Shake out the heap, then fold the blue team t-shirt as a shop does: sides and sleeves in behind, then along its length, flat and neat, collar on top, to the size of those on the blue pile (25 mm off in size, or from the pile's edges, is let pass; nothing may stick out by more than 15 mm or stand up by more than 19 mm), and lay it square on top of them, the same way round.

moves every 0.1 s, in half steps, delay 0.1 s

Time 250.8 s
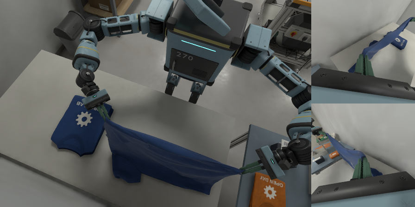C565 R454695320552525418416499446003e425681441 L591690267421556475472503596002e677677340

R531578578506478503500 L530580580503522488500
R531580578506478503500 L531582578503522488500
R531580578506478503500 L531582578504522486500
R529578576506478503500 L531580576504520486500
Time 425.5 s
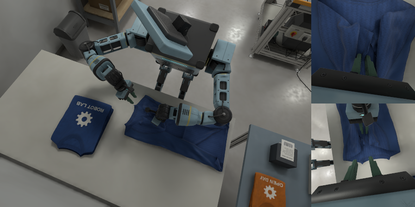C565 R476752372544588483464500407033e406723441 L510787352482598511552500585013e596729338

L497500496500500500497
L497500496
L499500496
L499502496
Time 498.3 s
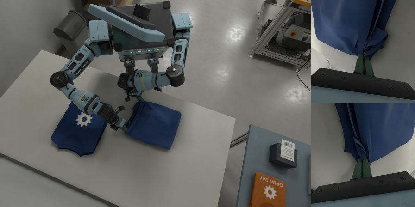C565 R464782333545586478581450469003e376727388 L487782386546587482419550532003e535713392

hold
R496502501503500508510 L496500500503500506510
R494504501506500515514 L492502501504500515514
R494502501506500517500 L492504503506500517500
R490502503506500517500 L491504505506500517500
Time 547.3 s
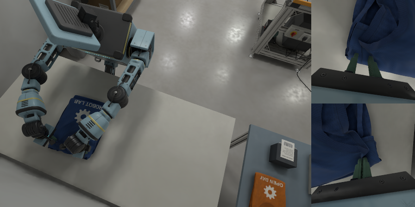C565 R359777316505600498461500408002e342717393 L409775302496600509519492598029e457718360

L500512498
L498510500500500498492
L500506502500500498500
L501504504500502500495
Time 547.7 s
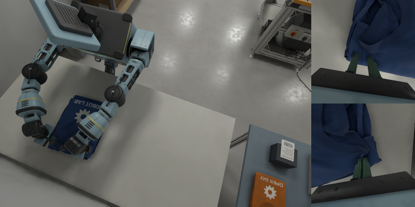C565 R359777316505600498461500408002e342717393 L409777302496599510519491598021e453719361

L501502504502500500500
L501502504502500500493
L501504506
L501504504502500500497
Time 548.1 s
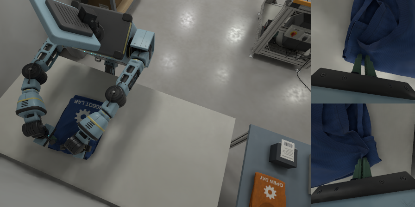C565 R359777316505600498461500408002e342717393 L410777303497599511519490598010e456719360

R500502500 L501504506
L501504506502500498495
L501504506
L501504506502500500500
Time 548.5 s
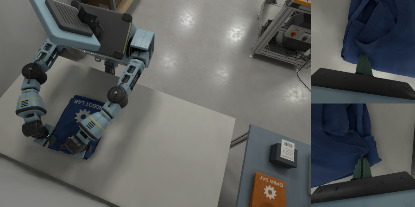C565 R359777316505600498461500408002e342717393 L410777304497599512519489597000e458719359

hold
hold
hold
L500492500494500501510
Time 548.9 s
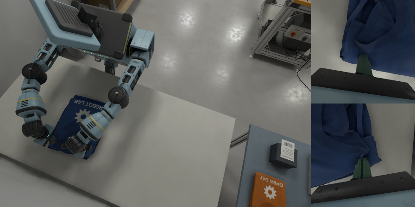C565 R359777316505600498461500408002e342717393 L410777305497599512520489597000e459719359

L500480498486500502511
L500472498481500504500
L498470498483502504506
L488478497491508509500
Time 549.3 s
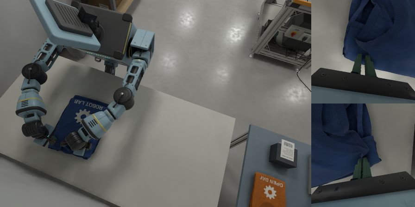C565 R359777316505600498461500408002e342717393 L410773304495600503520498598011e468715356

L477486493496516514507
L473492493500522516500
L473492493500522516506
L473492493500522516500
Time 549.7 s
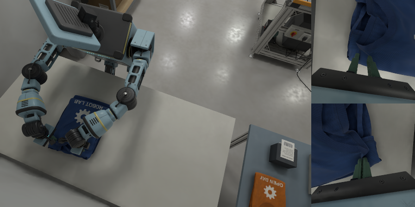C565 R359777316505600498461500408002e342717393 L406770303487599500530504595024e470714355

L472492495500522516506
L472492495500522516500
L474494495500520514500
L484510496501512508500
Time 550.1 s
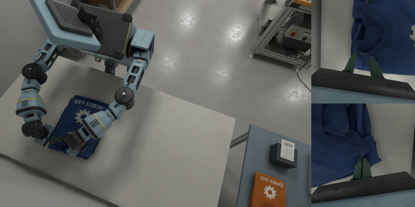C565 R359777316505600498461500408002e342717393 L400768302475597503544509589036e467716356

L494526499504504502500
L500536498504500499500
L500534500
L500520500502498498500
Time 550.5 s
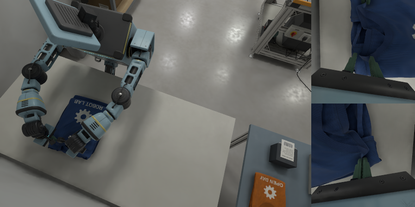C565 R359777316505600498461500408002e342717393 L398772302472596507549508587036e462719358

hold
L498502500500500500500
hold
hold
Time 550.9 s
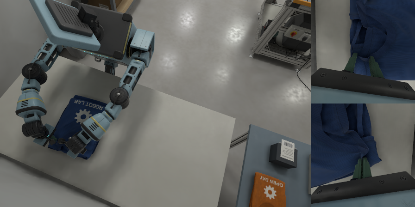C565 R359777316505600498461500408002e342717393 L398775302473596507549507587036e460720359

hold
hold
hold
hold
hold
hold
hold
hold
hold
hold
hold
L500500500
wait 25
L500504500
L500508500500500500490
L502508502500500500490
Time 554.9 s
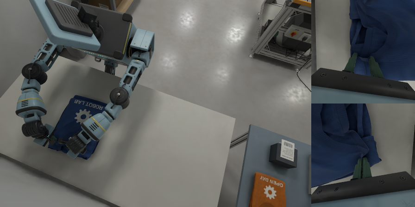C565 R359777316505600498461500408002e342717393 L398775302473596507549507587036e460720358

L502504502502500498490
L503500504502500498494
L501500506502500500490
L503500504
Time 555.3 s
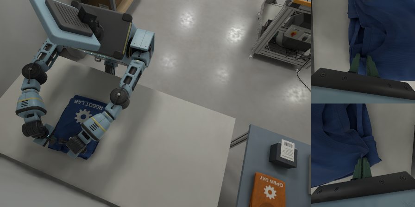C565 R359777316505600498461500408002e342717393 L399776302474596508549506587014e460720358

L501502504502500498493
L503500504502500498493
L501500506502500498495
L503500504
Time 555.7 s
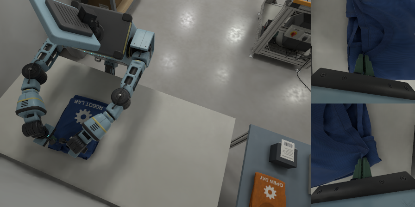C565 R359777316505600498461500408002e342717393 L399776303474596509549504587002e462720358

L503502504
hold
hold
hold
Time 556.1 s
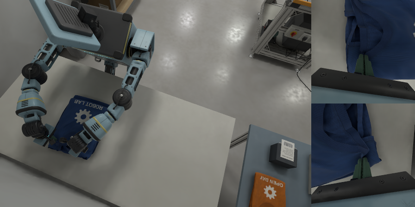C565 R359777316505600498461500408002e342717393 L400776304474596510549504587002e464720357

hold
R498482500494500503500 L500480498494500503500
R496462498487500504500 L501460494487500506500
R494448499483500506500 L501450494485500510500
R496452500483500506500 L499456494485500510500
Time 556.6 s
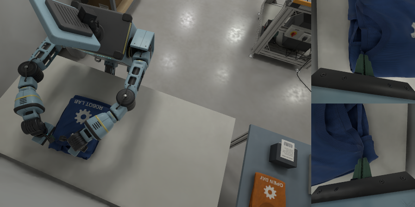C565 R359772316502600492461493408002e338715394 L400771303472596504548511587002e469718356

R493472495485500506500 L499474488487500508500
R491492491487500504500 L498492482489500507500
R489502489489500505500 L496502479489500507500
R489506489489500505500 L496504479489500505500
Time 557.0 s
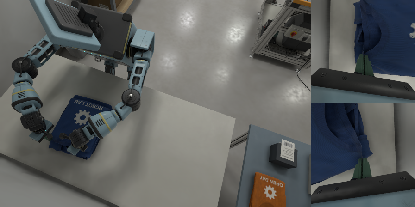C565 R357767315498598481461482410002e332711397 L400766300466594495547522585002e476716354

R491516491492500503500 L498516482494500503500
R491528491 L498528486496500501500
R493534491498500502500 L496534487498500502500
R495532491498500502500 L496532487498500502500
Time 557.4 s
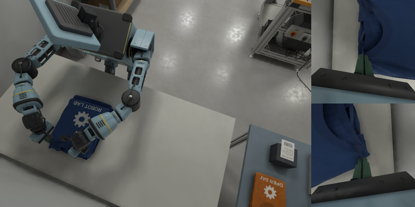C565 R355771313496597477462477411002e330712398 L399770297464593491547527584002e476718354

R497518496 L497520492
R498506498
hold
hold
hold
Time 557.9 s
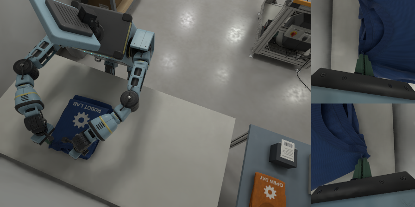C565 R355774312495597476462476411002e331715397 L399773296463593490547528584002e474721355

hold
hold
hold
hold
hold
hold
hold
hold
hold
hold
hold
L500500500
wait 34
R499500496498500500500 L499500494496500501500
R497502494498500502500 L497500488494500503500
R497502492498500502500 L498500484494500503500
R497502492 L496500483494500503500
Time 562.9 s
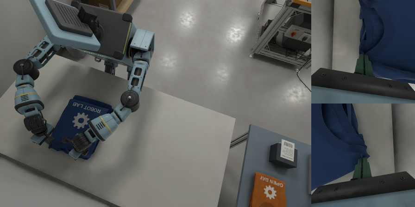C565 R354774311495597475462475411002e331715397 L398773295462592488547530583002e474721355

R499500496498500500500
hold
L500500500
hold
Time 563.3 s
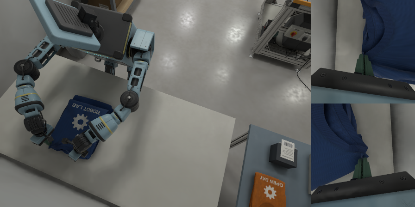C565 R354774310495597474462474411002e332715397 L398773292461591486546533582002e474721355

hold
hold
R499500496500500502510 L499500496500500500510
R497500492498500502516 L497500492498500502516
R497500490 L495500491
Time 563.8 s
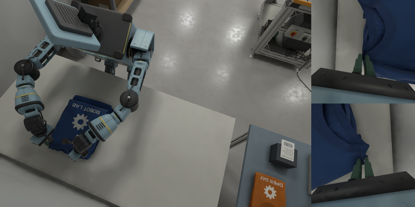C565 R354774310494596474462474411016e332715397 L398773292461591486546533582015e473721355

R495498489496500501500 L497498492498500502500
R496486485494500503500 L497480492496500501500
R494470485492500503507e500478502 L503460492494498501507
R501444506496500501500 L515440512497492494500
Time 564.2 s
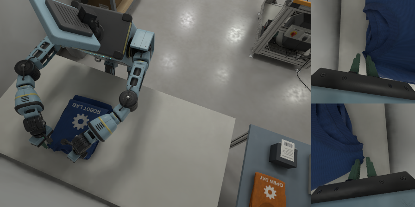C565 R353773307493595471462470412024e333715396 L397770290460590483546536581024e472721355

R510424533502500498508 L526432533500484486508
R516416546508500497500 L529426546502480480500e536432500
R516416548510500497505 L530428548502480480506
R519432555510498497500 L532440554504484482500
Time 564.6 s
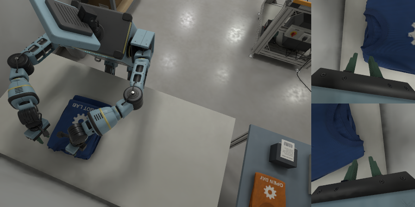C565 R355756314494596472462472412038e329706399 L402755297472594479539532586038e479709354

R521452561510496499506 L535456563508488485505
R524460563510496499500 L532460568508490487500
R524462563510496499505 L532462568507492489506
R522460563510494499500 L532460568507492489500
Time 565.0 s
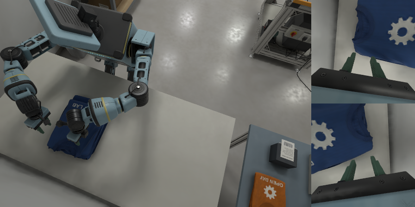C565 R360745327495598479465479409049e324698404 L409745311484597480534524591049e486699355

R524460563510494501506 L532460568507490489505
R525460561508494501500 L532460566505490489500
R523464557508496499500 L531464562505492489500
R514478536506498499500 L517478540505494493500
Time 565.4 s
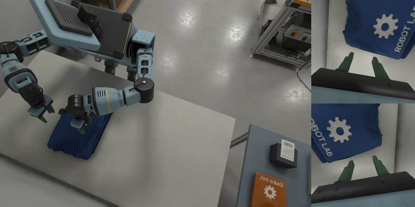C565 R365736340495599484469484406055e320693408 L416737325493598483529519594055e493692357

R504492513 L504492515
hold
hold
hold
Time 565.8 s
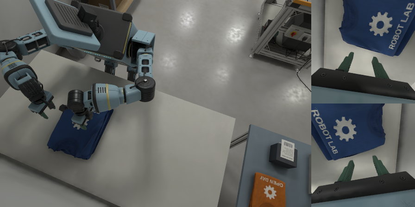C565 R366734343496599486469486406055e319691409 L418735328496599485528516595055e494690357

hold
R509524529502500500488e489500509 L509522527504502499489
R517546557506500499477 L518544553506502499477e526508499
R520552569506500497500 L522552565506500499500
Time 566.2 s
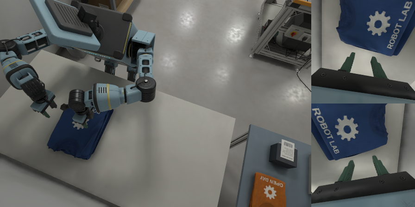C565 R367738347496599488469487406046e318691410 L419738332496599487529514595041e495691357

R520550569506500497481 L520546565506500499487
R520554567506500499500 L522552565508500497500
R520554567506500499489 L522550563508500497489
R520552567506500497500 L520550563508500497500
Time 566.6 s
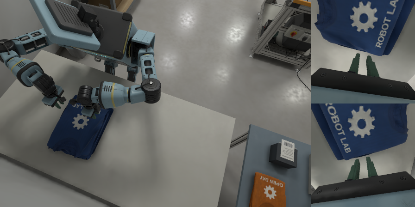C565 R372749362497600492469491405013e313695413 L424749346497600491529509595013e501694357

R518552565506500497500 L519550561508500497500
R514554550506500499500 L514554548506500497500
R510556533508500499500 L510556531506500499500
R509558525508500497500 L509558525508500499500e500524496
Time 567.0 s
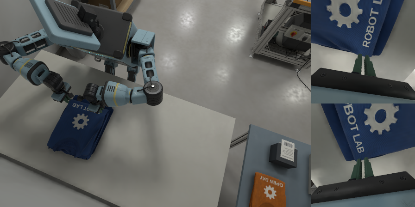C565 R375761374498600496469496405009e310701415 L427761358499600496529504596009e504699356

R507554521506500497500 L507554521508500499500
R504542515e500514498 L504540515
R501530506 L501530506
R502524500 L502524500
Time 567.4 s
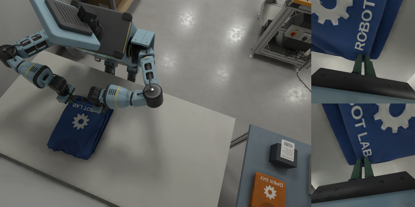C565 R376771378500600500469500405009e309706414 L428771361500600500529500596009e504704355

R500524500 L502524500
R500520500 L500522500
R500520502 L500520502
R500514500 L500512500
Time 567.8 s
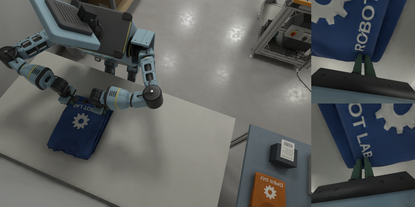C565 R376776378500600500469500405009e309709414 L429776362500600500529500596009e504707355

L500506500
hold
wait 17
R499502506 L501504504
R501502510 L503504508
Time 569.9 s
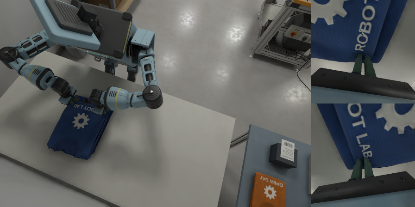C565 R377777378500600500469500405009e309710413 L428777362500600500529500596009e504708355

R503502512 L504502513
R504502515502500500500 L506502515
R504502515 L506502515
R504502515 L504502513
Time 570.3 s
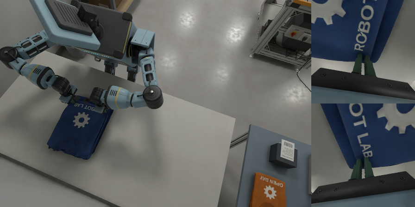C565 R377777380500600500469500405009e309709414 L429777364500600500529500596009e504708355

R504502515 L504502515
R502502514 L504502515
hold
R501504504
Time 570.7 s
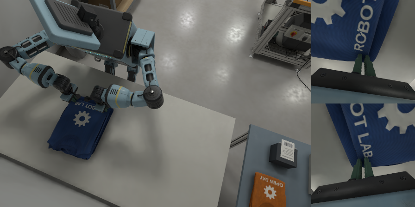C565 R378777383500600500469500405009e309710414 L430777366499600500529500596009e505708355

L502504502
hold
R500502502
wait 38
R500502500
R499502496 L500502496
R497502490 L497502490
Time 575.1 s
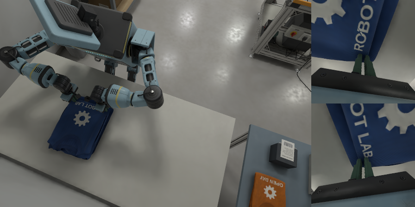C565 R378777383500600500469500405009e309710414 L430777367499600500529500596009e505708355

R496504485 L496504487
R494504483 L496504485
R494502485 L496502485
R494502483 L496502483
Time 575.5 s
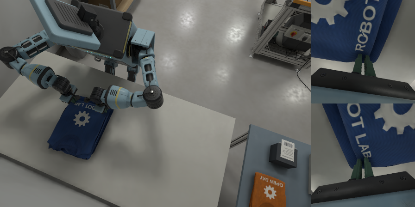C565 R377777380500600500469500405008e309710414 L429777364500600500529500596009e504708355

R496502483 L494502483
R496502485 L494502483
R495502489
hold
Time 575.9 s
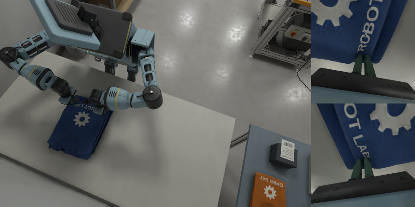C565 R376777377500600500469500405009e309710413 L428777361500600500529500596009e504708355

hold
hold
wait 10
R500478498500500500504 L500478496500500500504
R500456498498500500520 L500456498498500500520
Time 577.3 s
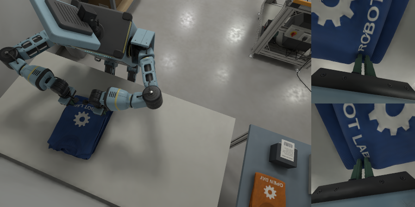C565 R376777377500600500469500405009e309710413 L428777361500600500529500596009e504709355

R501458504492500503500e497470506 L501458504492500501500
R503474512485500504518e497474508 L504474513485500504521e508474503
R504482517483500506500 L504482515483500506500e509476505
R504482513483500504500 L503482512483500504500e503474504
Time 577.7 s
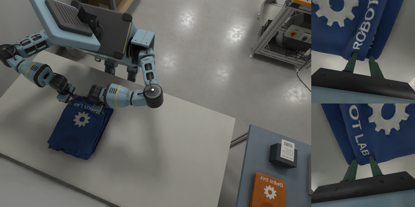C565 R376769378498600495469494405043e309705415 L429770362498600495529505596043e505704356

R503492508490500503500 L503492508490500503500e504488502
hold
L500500500
hold
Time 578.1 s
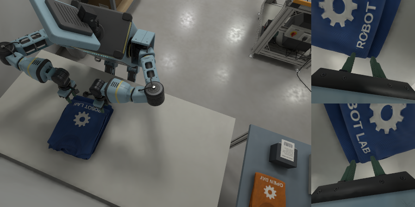C565 R377767380496599486469486406044e308703416 L429767364496599487529514595044e506701356

hold
hold
R500514500 L500514502
R500528502500500502497 L502528502498500500497
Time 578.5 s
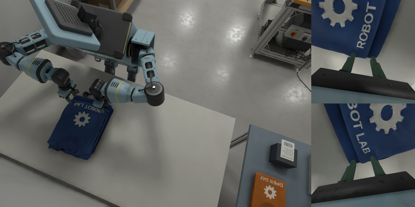C565 R377767380496599486469486406044e308703416 L429767364496599487528514595044e506701356

R502534502 L502536502
R502534502 L502534502
R502534502498500500500 L500534502
R501530504 L500532502498500502500
